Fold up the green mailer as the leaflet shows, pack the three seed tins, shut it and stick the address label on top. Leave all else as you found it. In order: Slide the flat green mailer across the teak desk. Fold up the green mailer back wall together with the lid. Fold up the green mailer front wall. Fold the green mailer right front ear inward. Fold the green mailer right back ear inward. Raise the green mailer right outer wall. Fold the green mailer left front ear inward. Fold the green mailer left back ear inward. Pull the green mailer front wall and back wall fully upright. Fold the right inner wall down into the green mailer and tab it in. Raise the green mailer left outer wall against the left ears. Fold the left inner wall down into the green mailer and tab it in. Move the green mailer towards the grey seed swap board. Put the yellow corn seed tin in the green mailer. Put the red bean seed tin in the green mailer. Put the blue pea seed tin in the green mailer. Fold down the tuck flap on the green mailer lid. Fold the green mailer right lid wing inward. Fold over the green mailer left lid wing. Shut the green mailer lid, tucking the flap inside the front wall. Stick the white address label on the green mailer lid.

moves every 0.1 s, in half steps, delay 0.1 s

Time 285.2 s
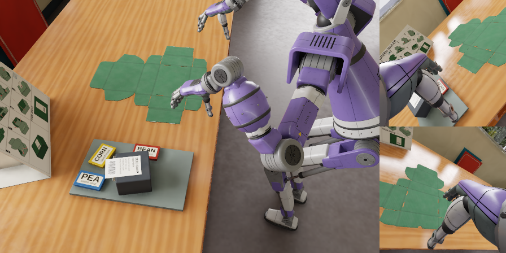C547 R530674539500600500412500547096t515488623i521606624m504606625r487607622e590636592 L510689451500600500588500453096t515512623i521394624m504394625r487393622e573690403

hold
R500506500 L500506500
R500522500e496522502 L500522500e500520502
R498538502e492540505 L500538500e498538502
R498548502500500498500e490550505 L498548500e498548504
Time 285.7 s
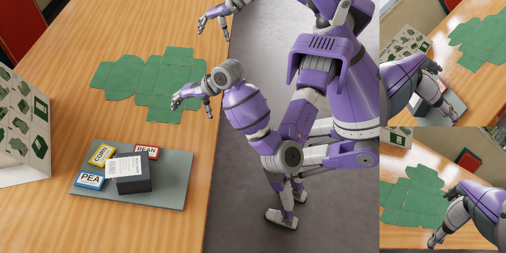C547 R530680539500600500412500547096t515488623i521606624m504606625r487607622e590641593 L510694451500600500588500453096t515512623i521394624m504394625r487393622e573695403

R500550500e490548505 L498550500500500500500e500550506
R500546498e492544505 L500544500e500546504
R500536500e492540503 L502536500e496542502
R502524500500500502500e494534502 L502526500e492534501
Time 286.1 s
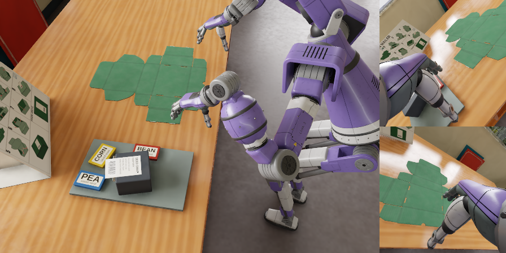C547 R530689539501600500412501547096t515488623i521606624m504606625r487607622e588651594 L510704451500600500588500453096t515512623i521394624m504394625r487393622e573705404

Le494518500
R500500500
hold
R500502498 L500502500
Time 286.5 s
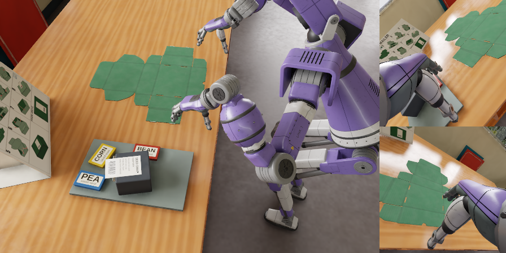C547 R530690539500600500412500547096t515488623i521606624m504606625r487607622e587653594 L510705451500600500588500453096t515512623i521394624m504394625r487393622e572707404

hold
B501500502
B505498511
B511494527
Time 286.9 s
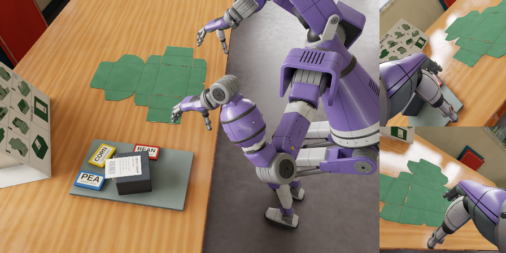C547 R530690538500600500411500546096t515488623i521606624m504606625r487607622e587653594 L510705450500600500589500454096t515512623i521394624m504394625r487393622e572707404

B518490543
B524488556
B527487562
B528487563
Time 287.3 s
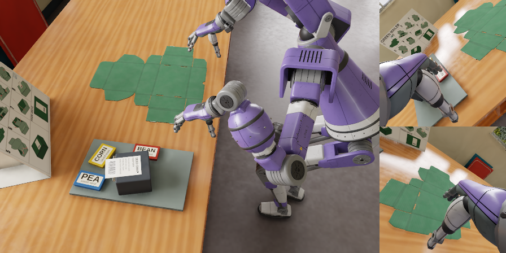C547 R518690527500600500405500531096t515488623i521606624m504606625r487607622e565653591 L513705437500600500595500469096t515512623i521394624m504394625r487393622e582707402

B525488559
B520490549
R502500500 B514493534
B507497515
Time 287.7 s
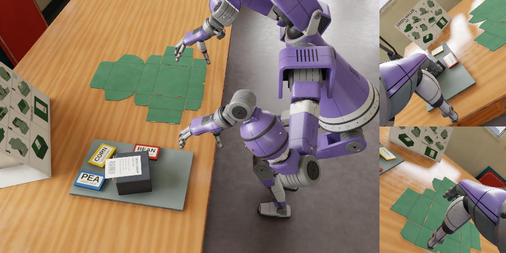C547 R510691516500600500402500518096t515488623i521606624m504606625r487607622e549653587 L517705427500600500598500482096t515512623i521394624m504394625r487393622e590707401

hold
hold
hold
hold
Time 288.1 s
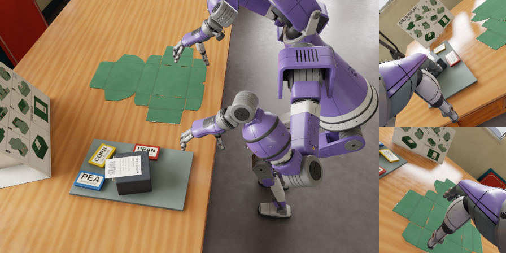C547 R509690515500600500401500516096t515488623i521606624m504606625r487607622e545653585 L518705425500600500599500484096t515512623i521394624m504394625r487393622e591707401

hold
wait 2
Lt511493502i500495498m500498500
Lt543468499i502485493m500490498r499495498
Lt559437483i504471481m500476494r498486495
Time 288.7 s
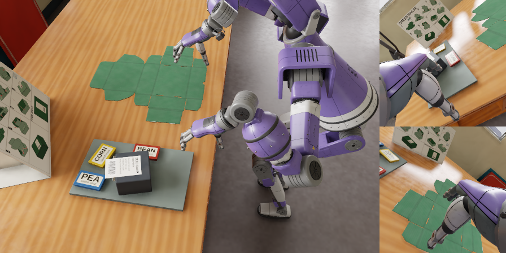C547 R509691515500600500401500516096t515488623i521606624m504606625r487607622e545653586 L518705426500600500599500484096t523508625i521391623m504392625r487393621e591707401

Lt543416463i505472479m500462483r497473485
Lt498416454i504477478m500467480r496471481
Lt482447469i502488488m501485489
Lt484479488i501496496m501493493
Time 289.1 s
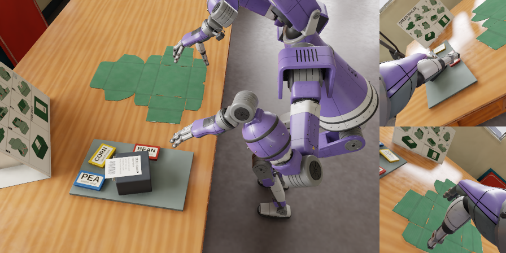C547 R509691515500600500401500516096t515488623i521606624m504606625r487607622e545653586 L518705426500600500599500484039t573410581i526361602m504352607r483362604e591707401

Lt493496499m500501501r500498498
Lt494505508i502508508m500534519r501516512
Lt489512514i502516513m500589511r504570518
Lt481517515i502522516m501602466r507600483
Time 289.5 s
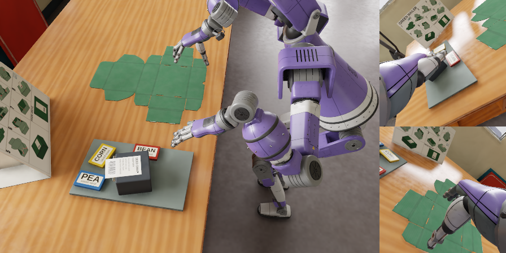C547 R509691515500600500401500516096t515488623i521606624m504606625r487607622e545653586 L518705426500600500599500484019t557403582i528364605m504373621r483370610e591707401

Lt476515509m501565439r506579448
Lt484510505i501511506m501519453r503531444
Lt493503499i500510504
Lt499503502m500500495
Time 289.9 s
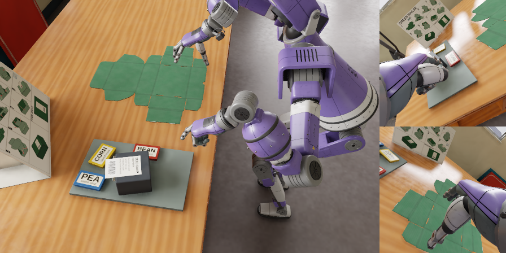C547 R509691515500600500401500516096t515488623i521606624m504606625r487607622e545653586 L518705426500600500599500484000t533420594i529387620m506460566r490463562e591707401

Lt500502501r500499497
Rt511507502i500505498m500502500 Lt500502501
Rt543532499i502515493m500510498r499506498
Rt559563483i504530481m500524494r498514495
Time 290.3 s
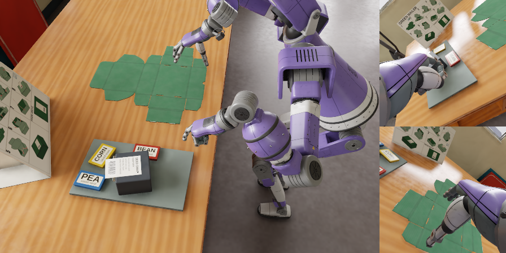C547 R509691515500600500401500516096t533498625i522612622m504610625r487608621e545653586 L518705426500600500599500484000t533422595i529390621m505460564r490462559e591707401

Rt543584463i505528479m500538483r497527485
Rt498584454i504522480m500533480r496529481
Rt481552469i502510489m501515489
Rt483521488i500503497m501507493
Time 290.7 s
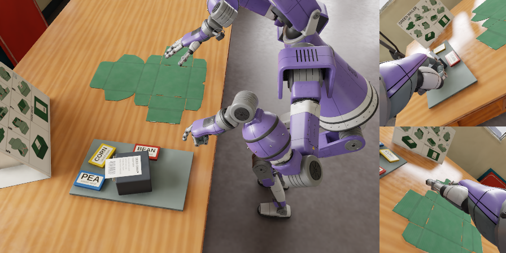C547 R509691515500600500401500516035t567596578i527642599m504649606r483641602e545653586 L518705426500600500599500484000t533422595i529390621m505460564r490462559e591707401

Rt491505499i500497503m500498501
Rt495495508i502491509m500466519r501481514
Rt489488514i503481516m500411511r504429518
Rt482482515i502474518m501398466r507400482
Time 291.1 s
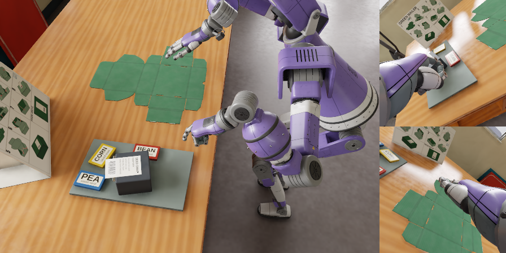C547 R509691515500600500401500516019t557598582i528636605m504627620r483629612e545653586 L518705426500600500599500484000t533422595i529390621m505460564r490462559e591707401

Rt477484509m501435440r506423446
Rt484493502i500487506m501481453r503470444
Rt494497499
Rt500497502m500500495r500501491
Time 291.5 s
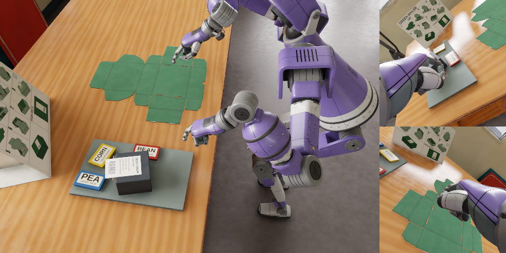C547 R509691515500600500401500516000t533581593i529611621m506540567r490536564e545653586 L518705426500600500599500484000t533422595i529390621m505460564r490462559e591707401

Rt500497502r500501497
R502502498498500498500
R504506494494500494500t500499500
R509512487487500489500t500499500
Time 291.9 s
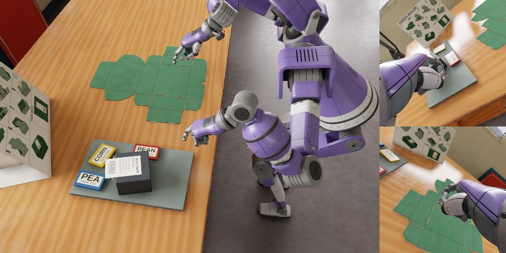C547 R509691514502600498401502516000t533578595i529610621m505540564r490538559e545653586 L518705425500600500599500484000t533422595i529390621m505460564r490462559e591707401

R516516479478500482500e497518508
R522520470472498474500e497522510
R529518462463500469500e497526514
R534514453455504459500e495540516
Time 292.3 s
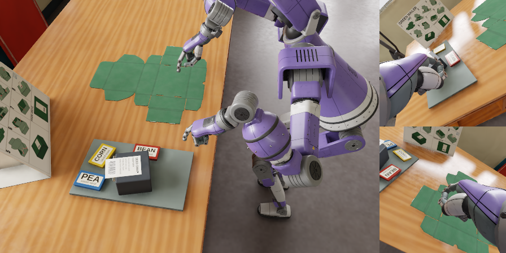C547 R514695509517597481403520514000t533578595i529610621m505540564r490538559e545657587 L518705426500600500599500484000t533422595i529390621m505460564r490462559e591707401

R538504449446506454500e498542522
R540492447440508447500e498554522
R538470445431514437500e500560524
R528448450426520432500e504564528
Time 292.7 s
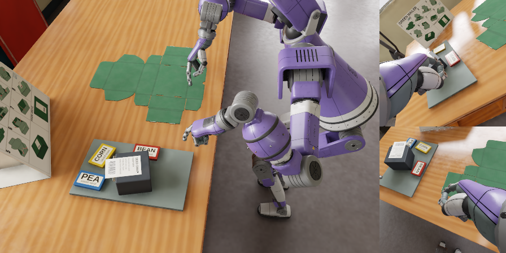C547 R524692494549562438421562500000t533578595i529610621m505540564r490538559e544669592 L518705425500600500599500484000t533422595i529390621m505460564r490462559e591707401

R513426461422524424500e508568529
R488408479417530416500e512574529
R456398503417534412500e518578531
R422394534414540402500e522582530
